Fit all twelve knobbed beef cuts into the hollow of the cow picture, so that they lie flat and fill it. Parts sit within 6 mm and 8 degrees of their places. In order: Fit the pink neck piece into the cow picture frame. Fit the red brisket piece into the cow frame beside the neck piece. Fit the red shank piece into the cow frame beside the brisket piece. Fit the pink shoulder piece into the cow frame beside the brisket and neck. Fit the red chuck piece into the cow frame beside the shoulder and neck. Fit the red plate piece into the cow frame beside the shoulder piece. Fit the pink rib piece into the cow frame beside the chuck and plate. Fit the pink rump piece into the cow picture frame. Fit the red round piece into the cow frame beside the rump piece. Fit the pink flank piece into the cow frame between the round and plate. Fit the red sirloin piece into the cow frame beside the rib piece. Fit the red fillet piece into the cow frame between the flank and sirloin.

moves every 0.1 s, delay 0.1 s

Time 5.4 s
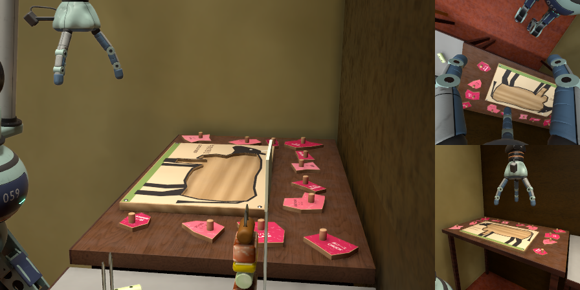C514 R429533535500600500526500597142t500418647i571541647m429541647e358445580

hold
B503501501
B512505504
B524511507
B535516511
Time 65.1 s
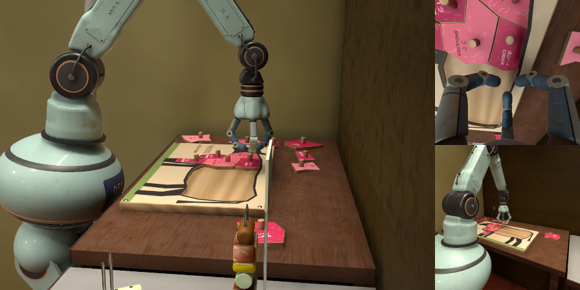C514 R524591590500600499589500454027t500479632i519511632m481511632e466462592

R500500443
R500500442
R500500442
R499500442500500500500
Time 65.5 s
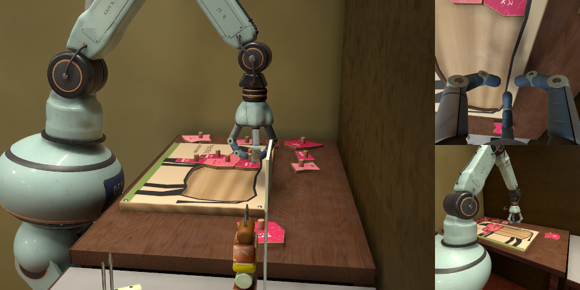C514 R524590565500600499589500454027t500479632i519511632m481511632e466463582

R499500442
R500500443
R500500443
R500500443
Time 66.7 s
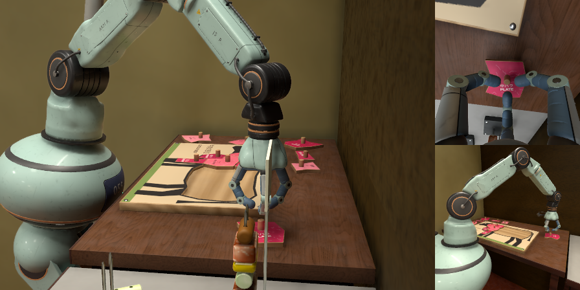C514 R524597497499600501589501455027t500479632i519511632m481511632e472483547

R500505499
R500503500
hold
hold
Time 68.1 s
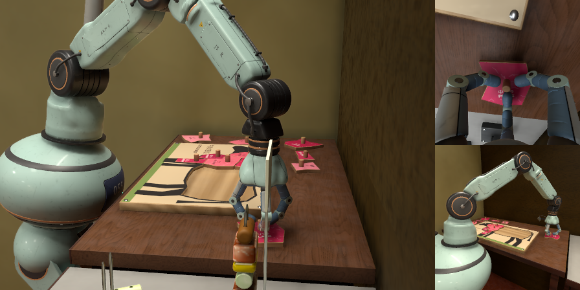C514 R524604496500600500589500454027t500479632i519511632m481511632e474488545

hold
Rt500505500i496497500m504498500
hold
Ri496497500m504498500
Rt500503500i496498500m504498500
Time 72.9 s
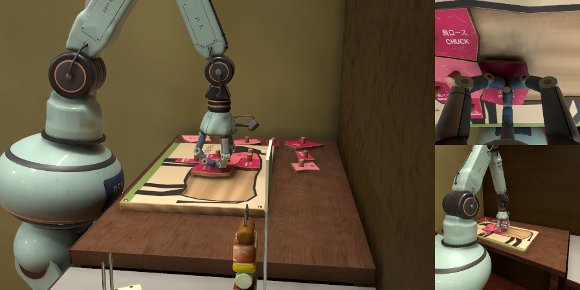C514 R502600586498600501438499422008t500487632i509505632m489507632e462459589

R498503502
R499501501500501500500
hold
hold
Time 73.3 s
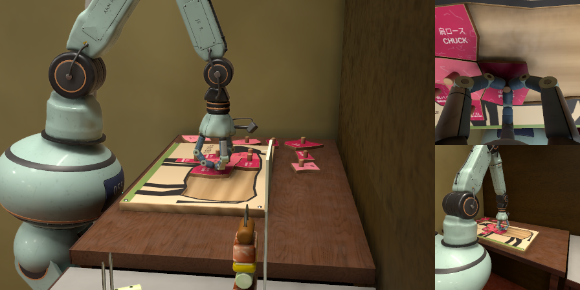C514 R502601587498600501436499423008t500487632i509506632m489507632e463460589

Rt500510493i487492489m514490488
Rt500504498i495497497m505496497
Rt500499500i501500500m499500500
Rt500497500i503502500m497502500
Rt500495500i505503500m496503500
Rt500491501i509505500m493504500
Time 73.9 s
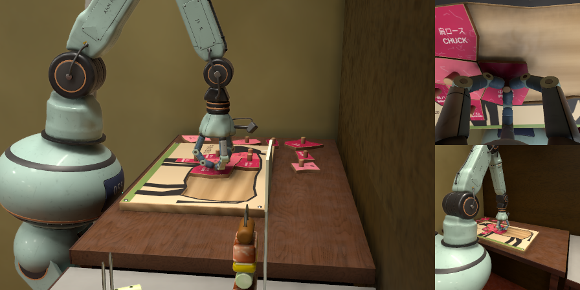C514 R502601587498600501436499423013t500485632i511507632m487508632e463460589

Rt500494501i507504501
Rt500497500m497501500
Rm499500500
R500497500
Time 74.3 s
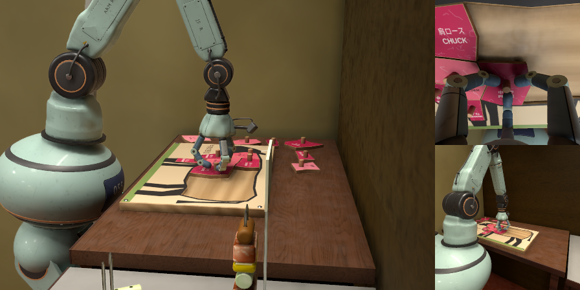C514 R502601587498600501436499423027t500478632i518511633m482511633e463460589

R500494500
R501490501
R504487502
R514485505500499500500
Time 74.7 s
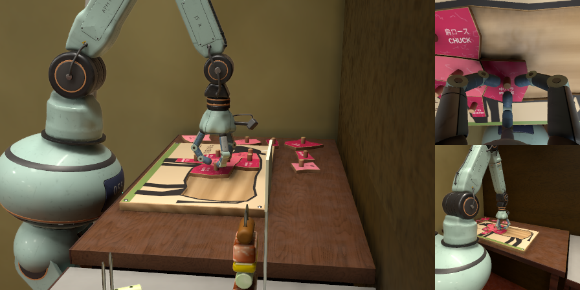C514 R502598587498600501436499423027t500478632i519511633m481511633e461459589

R525486508500497500500
R539489512500496499500
R549493516500496499500
R555496518500496499500
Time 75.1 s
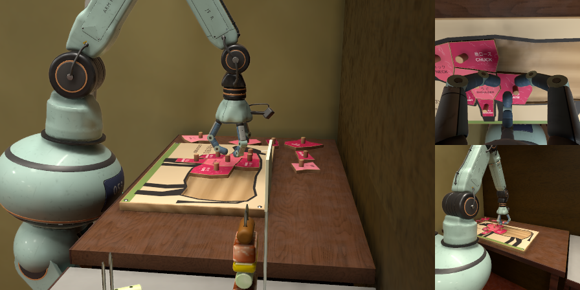C514 R515592592499600501439500421027t500478632i519511633m481511633e462459591

R556499519500495499500
R556502519500495499500
R556505519500495499500
R552508518500496499500
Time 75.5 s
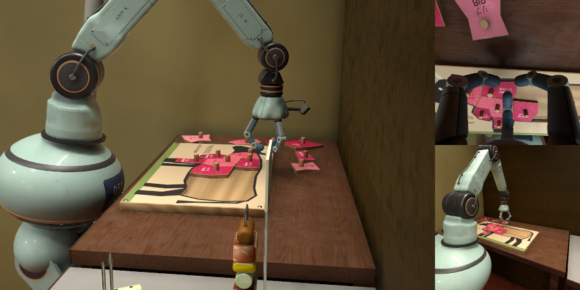C514 R540592600499600500445500416027t500478632i519511633m481511633e474468595

R548510516500496499500
R536511512500497498500
R524511508500498498500
R512509503
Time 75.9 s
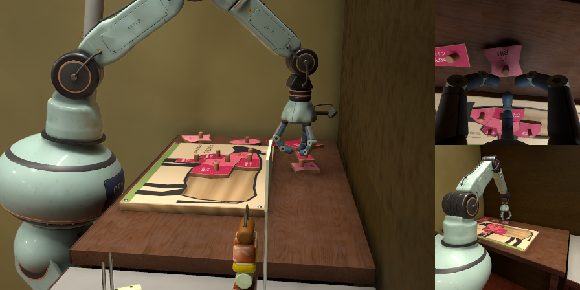C514 R558597607499600500450500414027t500478632i519511633m481511633e487482598

R505506501
hold
hold
hold
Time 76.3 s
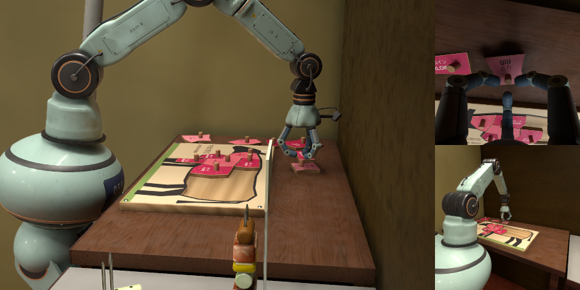C514 R560599607500600500450500413027t500478632i519511633m481511633e489485599

hold
hold
R498504499
R497508498
R497511499
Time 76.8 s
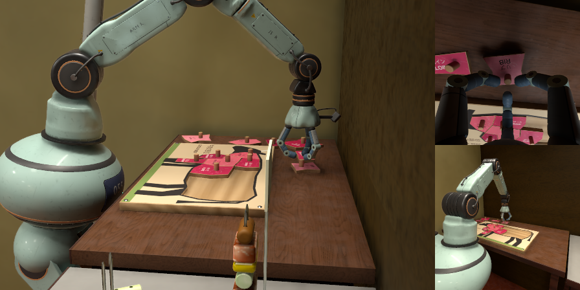C514 R560600607500600500450500413027t500478632i519511633m481511633e489485599

R498512500
R499510500
R500507500
hold
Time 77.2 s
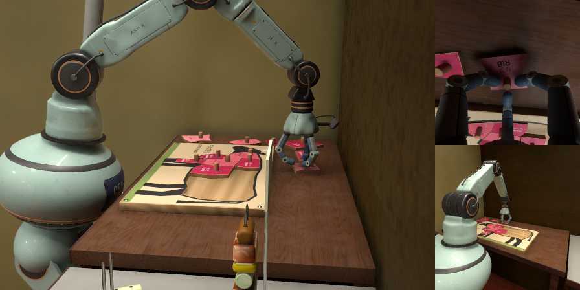C514 R559604607500600500450500413027t500478632i519511633m481511633e490487599

hold
hold
Rt500505501i496497500m504498500
hold
Rt500505500i495497500m504498500
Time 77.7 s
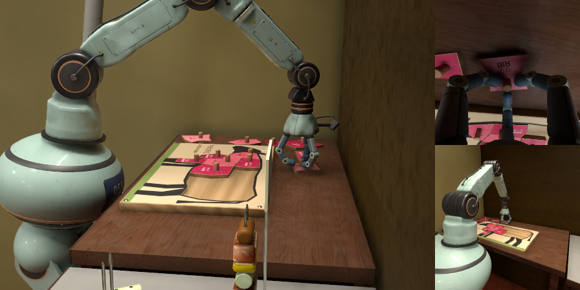C514 R559605607500600500450500413023t500481633i517510633m483510633e491487599

Rt500504500i495498500m504497500
Rt500504500i495498500m504497500
Rt500504500i495497500m504497500
Rt500498500i500500499m505498500
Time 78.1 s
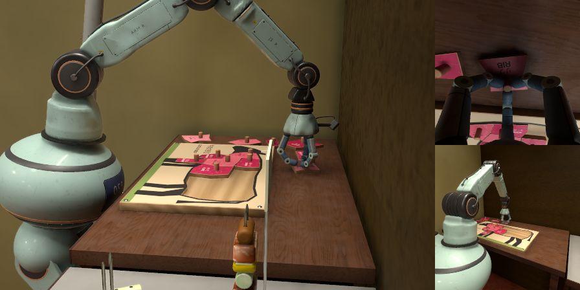C514 R559605607500600500450500413013t500485633i512508633m488507633e491487599

Rm505498500
Rt500498499m505498500
Rt500505498i495496497m504498497
Rt500510495i488493493m508495492
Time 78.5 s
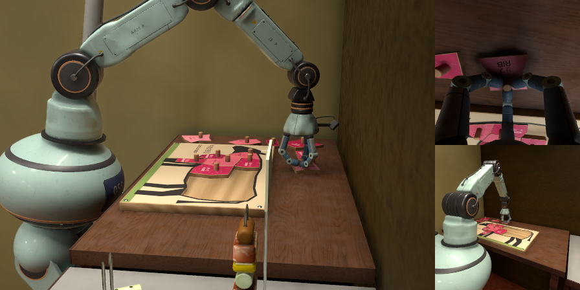C514 R559605607500600500450500413011t500483633i513508633m492505633e490487599

Rt500511494i486492491m510494490
R500498500t500511493i485491489m512493489
R500494500
R500488499500499500500
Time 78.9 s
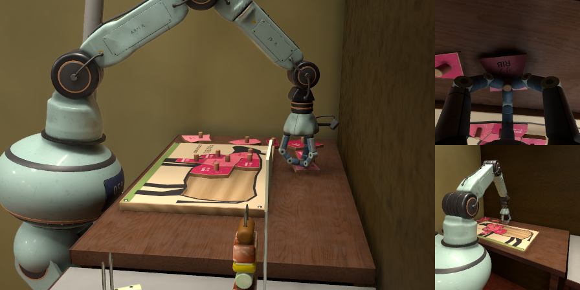C514 R559604607500600500450500413008t500486633i511508633m493504632e490487599

R499481499500497500500m511494490
R496477498500491500500
R492477496500484500500t500512491i483489486m513493488
R489480494500477500500t500514490i482488484m515492487
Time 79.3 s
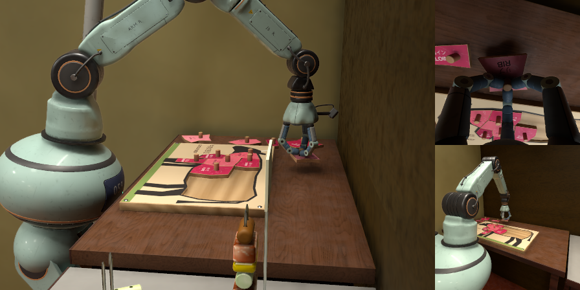C514 R558596606501600500459500409008t500486633i511508633m493504632e487482598

R487485492500471500500t500515489i480487482m516491485
R485491491500468500500
R485497492499467500500
R485499492499466499500
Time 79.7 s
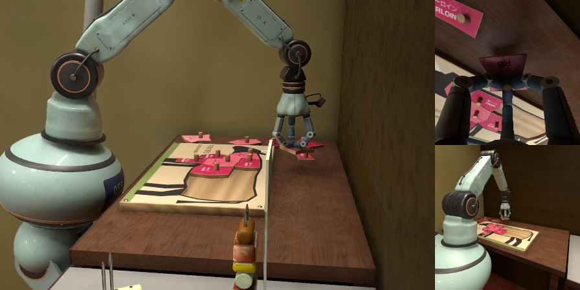C514 R552590603501600500502500400008t500486633i511508633m493504632e482475596

R485500491499466500500
R484500490499466500500
R485500491499466500500
R485500492499466500500
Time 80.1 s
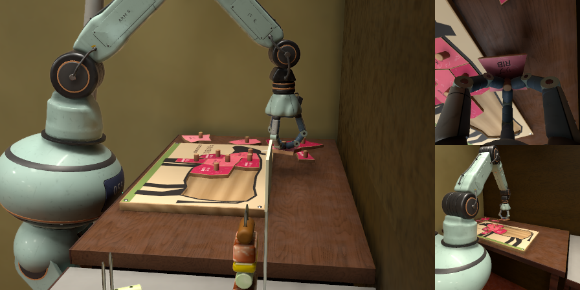C514 R545590598502600500551499414008t500486633i511508633m493504632e477471595

R485500492499466500500
R485500491499467499500
R485500491499467499500
R485499492498467500500i480487481m516492486
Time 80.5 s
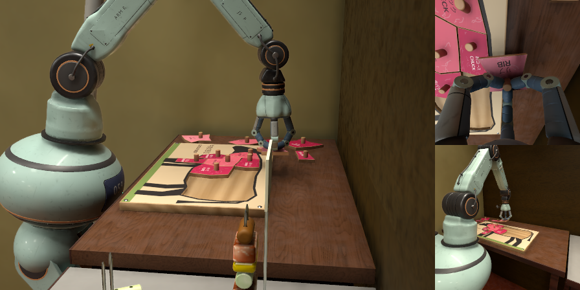C514 R539590595504600500587496450008t500486633i511508633m493504632e473467593

R485500492498466500500
R485500491498466500500
R485500491498467500500
R485501492498467500500
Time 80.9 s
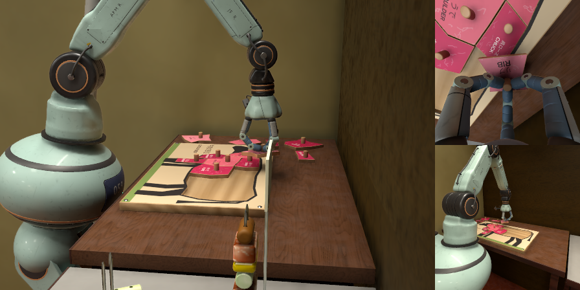C514 R532590591505600499600495500008t500486633i511508633m493504632e469464592

R485502492498466500500
R486505491498467500500
R486508492498470500500
R489510494498475500500
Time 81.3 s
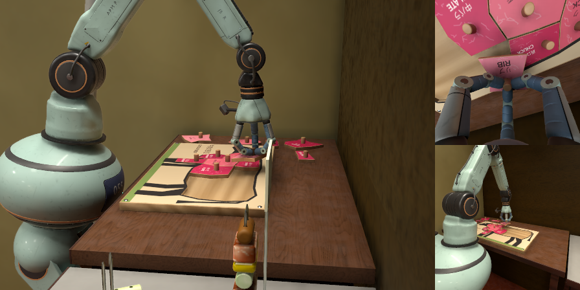C514 R526592587506600499588495548008t500486633i511508633m493504632e466462590

R492510496499482500500i479487480m516492487
R495508497499489500500
R499506498
R500504500500499500500
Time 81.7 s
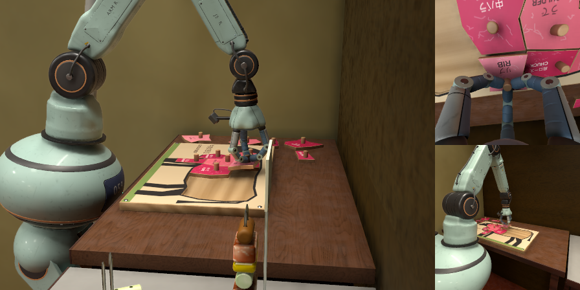C514 R523596585507600499574496567008t500486633i511508633m493504632e466462589

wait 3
Rm515493488
hold
hold
R501502499502499503500
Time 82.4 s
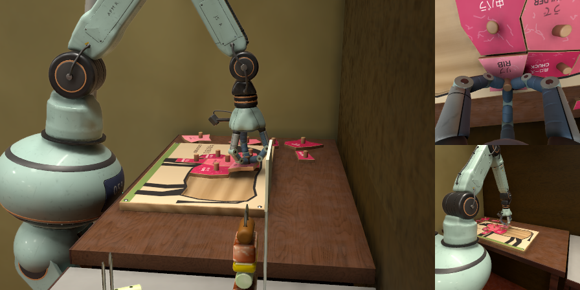C514 R523597585507600499574496568008t500486633i511508633m493505632e467463589

R503503499504498505500
R503504499503498503500
R501505500
R498504501
